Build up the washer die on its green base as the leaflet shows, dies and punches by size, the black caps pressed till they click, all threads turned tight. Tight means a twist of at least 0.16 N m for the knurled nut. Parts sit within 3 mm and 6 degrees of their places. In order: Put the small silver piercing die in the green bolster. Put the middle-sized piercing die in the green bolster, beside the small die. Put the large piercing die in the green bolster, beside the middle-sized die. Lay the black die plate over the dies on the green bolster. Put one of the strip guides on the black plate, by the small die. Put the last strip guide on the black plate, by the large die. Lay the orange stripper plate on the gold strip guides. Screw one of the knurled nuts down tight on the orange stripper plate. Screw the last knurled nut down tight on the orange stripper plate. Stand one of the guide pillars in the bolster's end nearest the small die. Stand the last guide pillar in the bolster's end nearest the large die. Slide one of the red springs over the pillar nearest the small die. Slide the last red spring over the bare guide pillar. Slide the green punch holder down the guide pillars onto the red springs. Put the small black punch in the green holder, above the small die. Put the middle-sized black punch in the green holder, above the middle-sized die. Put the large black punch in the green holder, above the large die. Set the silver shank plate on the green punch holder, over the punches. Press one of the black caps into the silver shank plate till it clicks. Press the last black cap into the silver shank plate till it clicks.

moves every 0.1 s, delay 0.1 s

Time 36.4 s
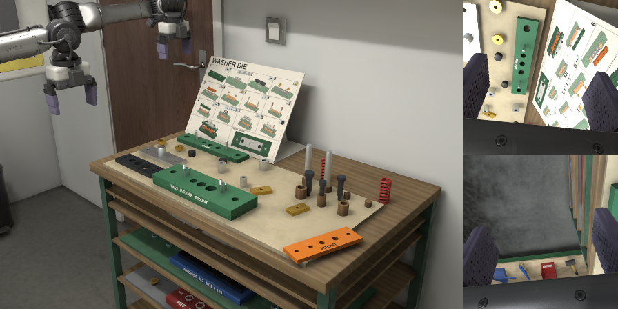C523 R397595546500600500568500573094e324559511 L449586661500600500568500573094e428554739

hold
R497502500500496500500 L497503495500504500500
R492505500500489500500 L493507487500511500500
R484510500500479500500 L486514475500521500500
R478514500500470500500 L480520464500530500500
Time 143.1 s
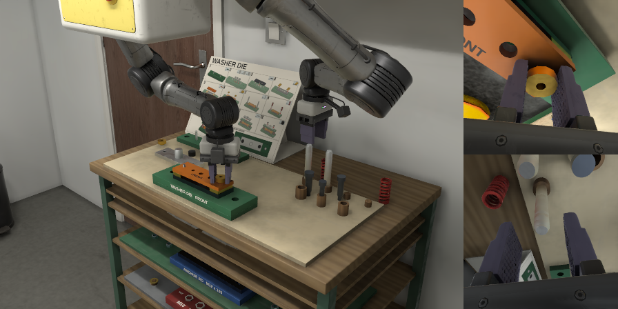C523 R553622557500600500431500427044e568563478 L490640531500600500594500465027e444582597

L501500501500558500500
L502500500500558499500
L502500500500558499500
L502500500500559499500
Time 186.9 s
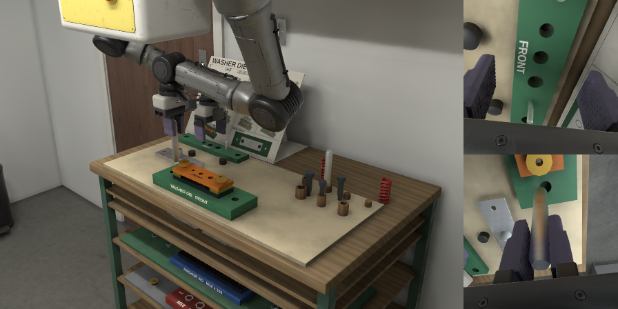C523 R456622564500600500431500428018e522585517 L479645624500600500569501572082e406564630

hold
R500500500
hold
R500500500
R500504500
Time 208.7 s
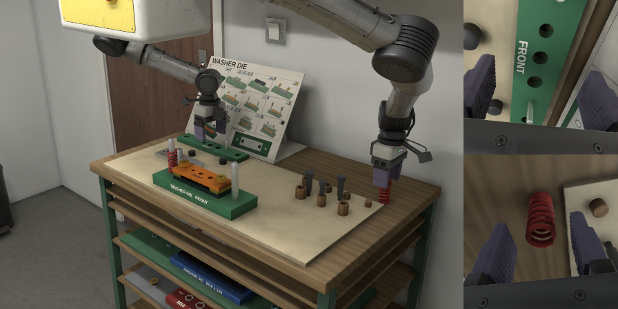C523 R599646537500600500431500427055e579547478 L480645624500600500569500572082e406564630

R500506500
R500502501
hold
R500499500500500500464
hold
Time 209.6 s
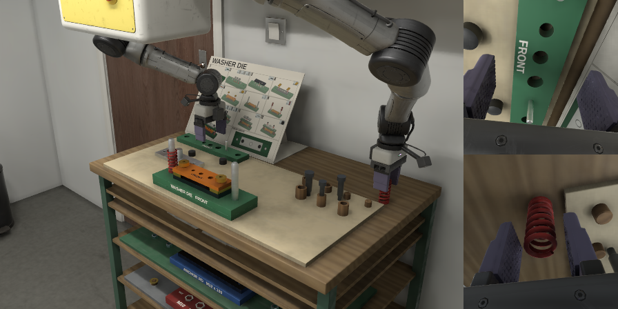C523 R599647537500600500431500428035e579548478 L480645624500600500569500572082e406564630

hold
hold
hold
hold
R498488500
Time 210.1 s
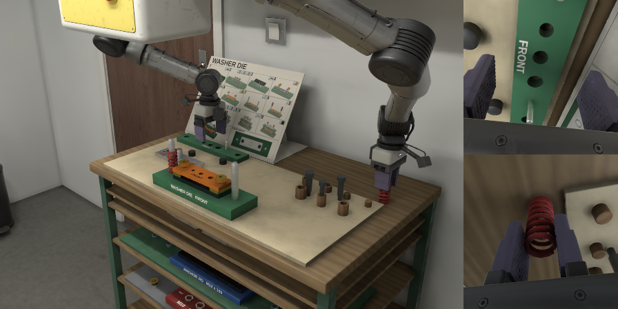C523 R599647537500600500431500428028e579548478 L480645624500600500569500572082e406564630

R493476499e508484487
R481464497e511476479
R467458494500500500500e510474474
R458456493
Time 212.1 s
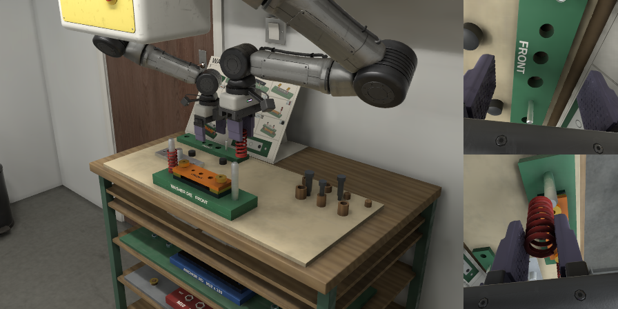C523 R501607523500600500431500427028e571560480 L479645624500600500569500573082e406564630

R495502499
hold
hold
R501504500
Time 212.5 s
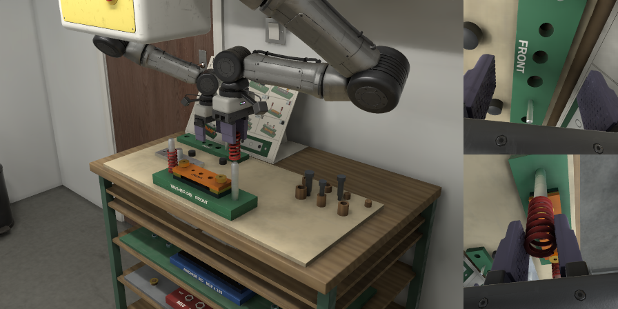C523 R499608522500600500431500427028e570561481 L480645624500600500569500572082e406564630

R501508500
R500510499
R500510499
R500515500e499501499
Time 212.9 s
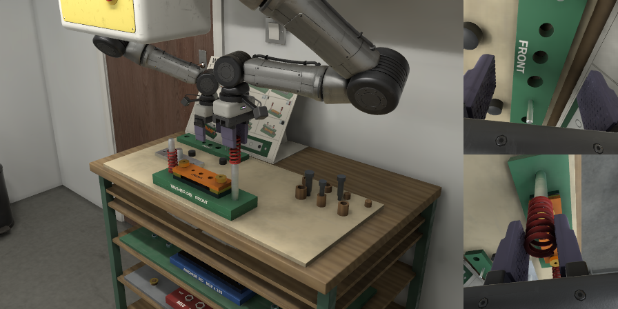C523 R500612522500600500431500427028e569562479 L480645624500600500569500572082e406564630

R500522500e498503499
R500525500
R500526500
R500525500
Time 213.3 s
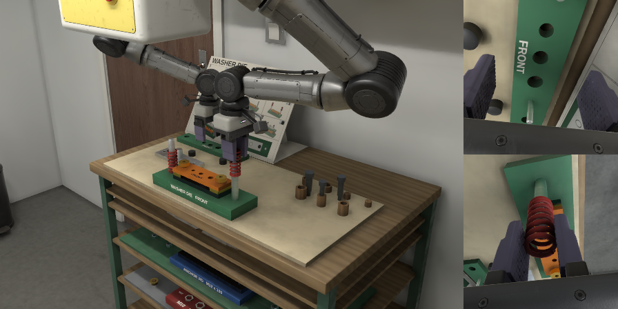C523 R500622522500600500431500427028e568564479 L479645624500600500569500572082e406564630

R500526500
R500525500
R500524500
R500519500
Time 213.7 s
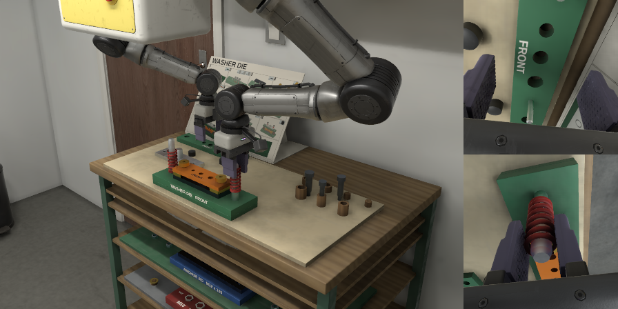C523 R500633522500600500431500427028e565566478 L480645624500600500569500573082e406564631

R500513500500500500515
R500506500
hold
hold
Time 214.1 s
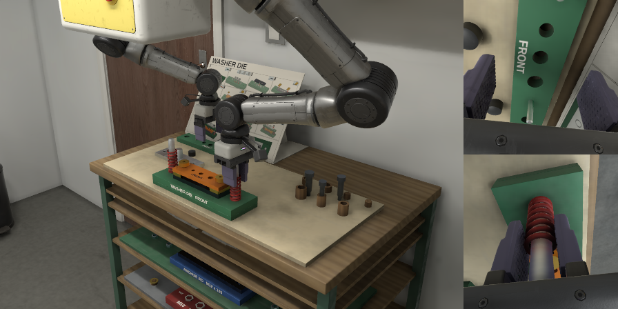C523 R500636522500600500431500427028e564567478 L480645624500600500569500572082e406564631

hold
R500500500
hold
hold
R500488500500500500503 L500508499
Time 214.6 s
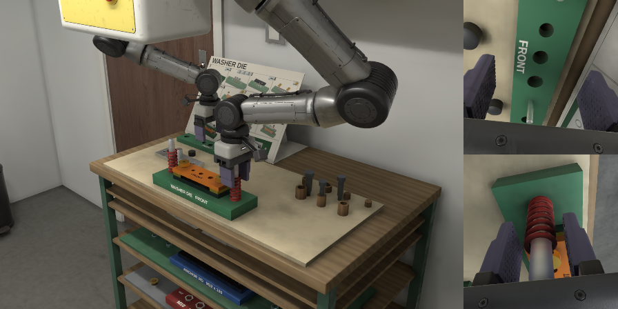C523 R500636522500600500431500427043e564568478 L480645624500600500569500572082e406564630

R501474500 L500517499
R506460500e513485501 L500522498
R513454501e518478500 L500522499
R532469502e523470489 L500517500
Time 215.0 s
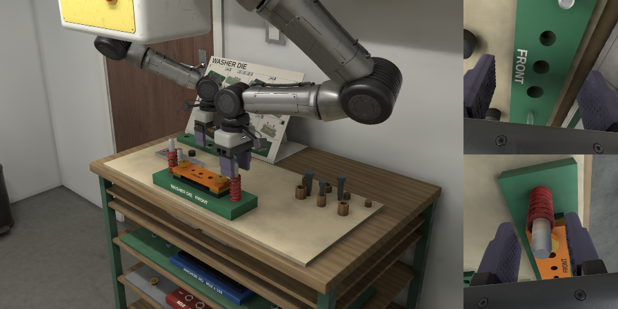C523 R501624522500600500431500427046e569562477 L479652624500600500569501573082e408567628

R550492503 L500511500500500500464
R561510503 L500505500
R560518503
R559521503
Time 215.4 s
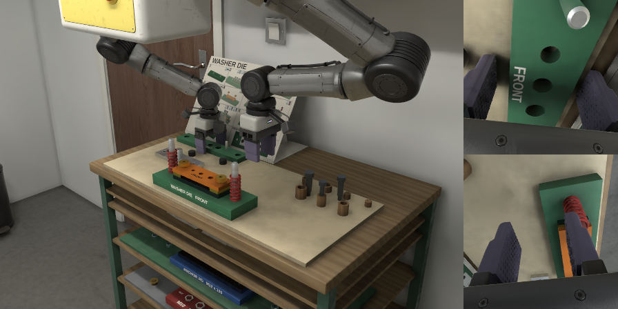C523 R522622524500600500431500427046e577549468 L480656624500600500569501572072e409568627

R559521503
R560520503
R556519503
R545515502 L500500500500500500500
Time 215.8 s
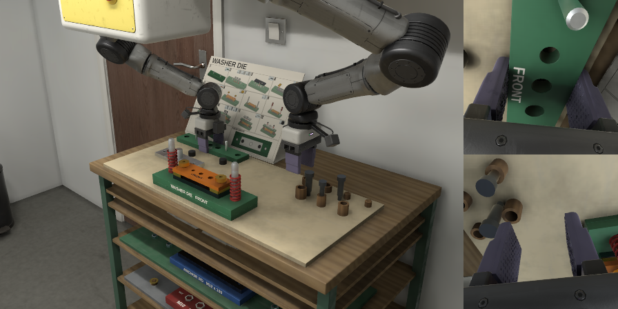C523 R546630525500600500431500427046e580542463 L479656624500600500569500572056e409568627

R532511501
R516506500
hold
hold
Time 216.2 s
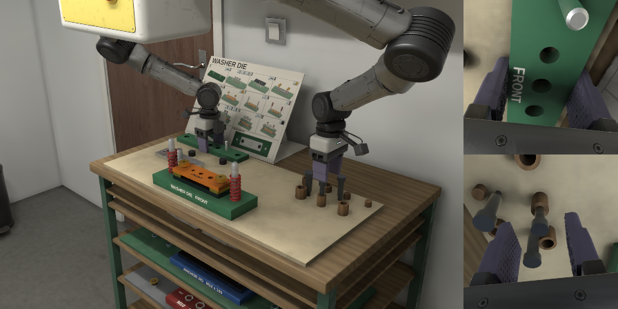C523 R558634525500600500431500427046e580541463 L479656624500600500569500572056e409568627

hold
hold
L500488498
L500475493
L500466477
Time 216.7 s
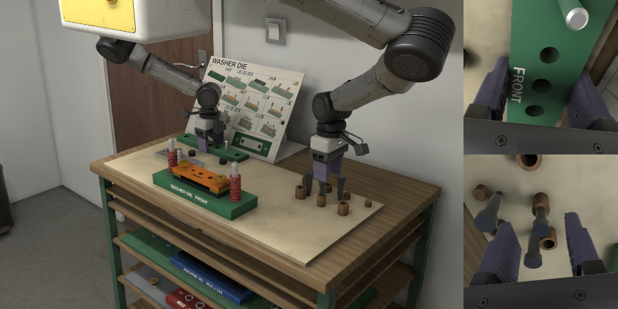C523 R558634525500600500431500427046e580541463 L479653623500600500569500572056e408567628

L500463459
L499465444
L499469441
L499471440e506509493
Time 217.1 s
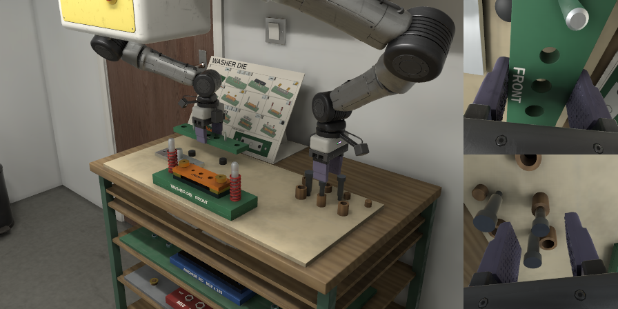C523 R558634525500600500431500427046e580541463 L479639605500600500569500573056e405567627

Re502498502 L499472441e510511491
L499471440e513513487
L499471440
L499471440
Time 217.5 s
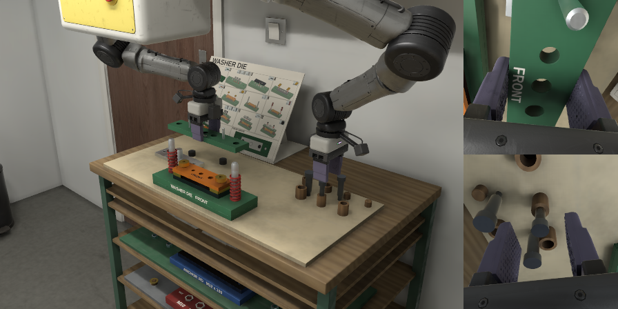C523 R558634525500600500431500427046e581540463 L478628581500600500569500573056e410573622

L499472440
L499479439
L498488440
L498497452
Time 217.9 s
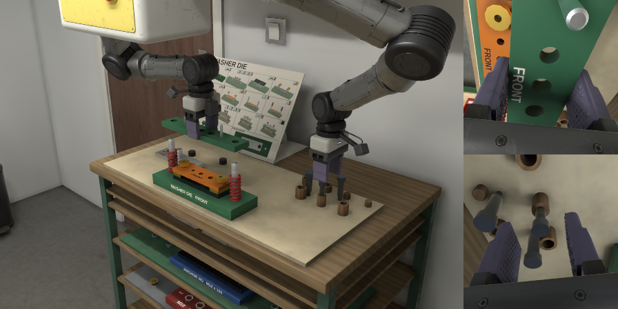C523 R558634525500600500431500427046e581540463 L477618555500600500569500573056e420582609

L499503467
L500504485
L500501495
hold
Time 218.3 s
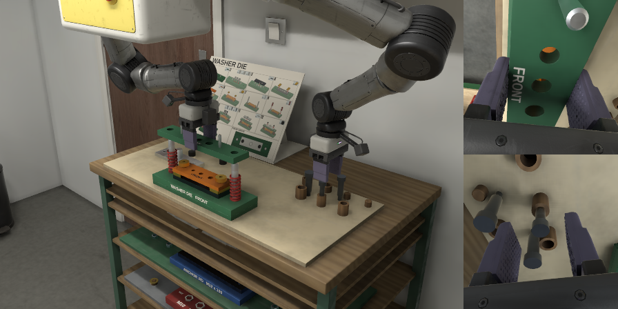C523 R558634525500600500431500427046e581540463 L477620543500600500569500573056e422585603

hold
L501501500
L501505501500499500500
L500507501
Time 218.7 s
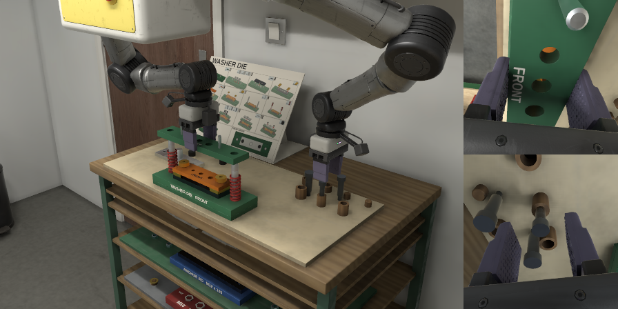C523 R558634525500600500431500427046e581540463 L477621543500600500569500573056e422585603

L500508500
L500512500
L500518500
L500517501
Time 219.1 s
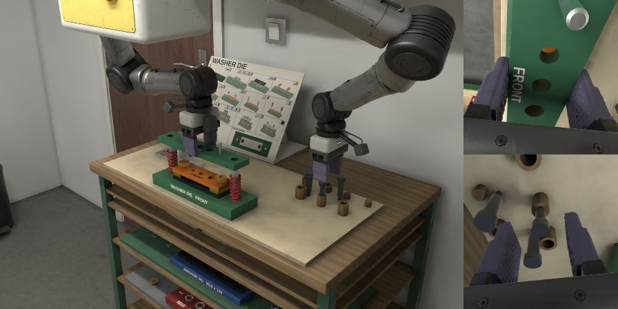C523 R558634525500600500431500427046e581540463 L477626543500600500568500573056e420585602

L500513501500500500514
L500506500
L500501500
R500500500
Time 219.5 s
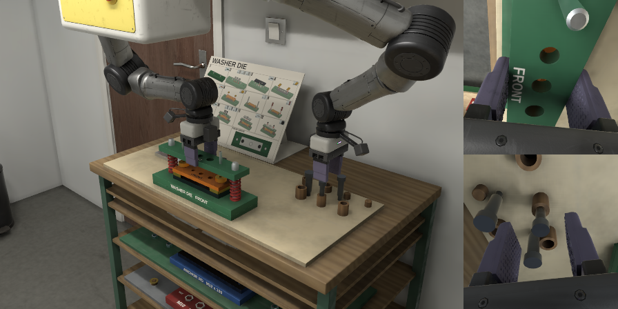C523 R558634525500600500431500427046e581540463 L477631543500600500568500573056e420586602

hold
hold
hold
hold
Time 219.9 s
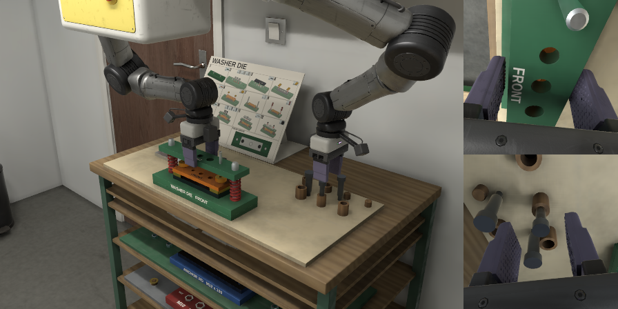C523 R558634525500600500431500427046e581540463 L477631543500600500568500573070e420586602

hold
hold
R496504505 L500488500500500500496
R493509509 L499476502
R494513508 L495465514
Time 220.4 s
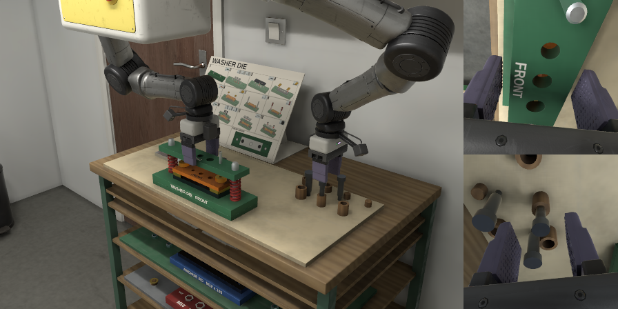C523 R556636527500600500431500427046e580542465 L477626543500600500568500573070e420585602

R498513504 L489463529
R500511501 L483472542
R499509500500500500464 L480484551500501500500e470474541
R499505500 L478497555
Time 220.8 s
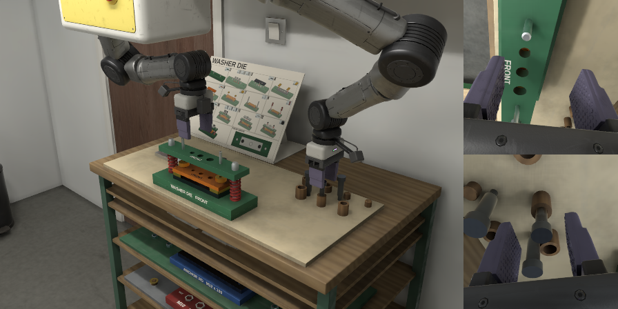C523 R556641528500600500431500427046e579545468 L471615559500600500569500573066e412578615

L479506556
L479516553500501501500
L480524551
L481533547
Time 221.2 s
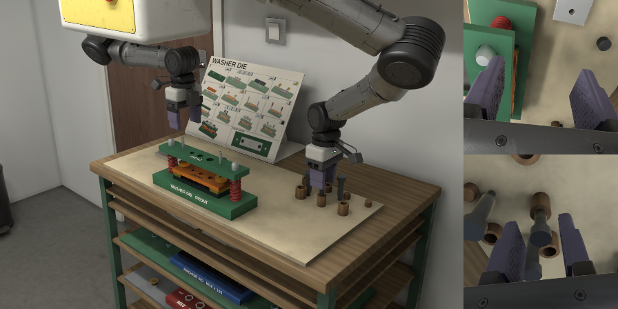C523 R556641528500600500431500427026e579545468 L462620582500600499570501572066e395566627

L483540541
L486545537
L487544534501501499500
L489535527
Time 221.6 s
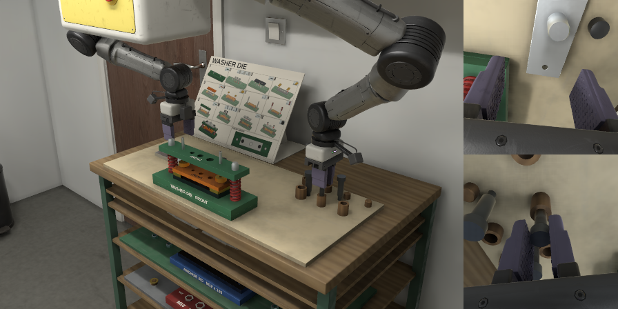C523 R556641528500600500431500427019e579545468 L456638598500600500570500571066e386562628

L492525518
L496512509500500500500
L499504503
hold
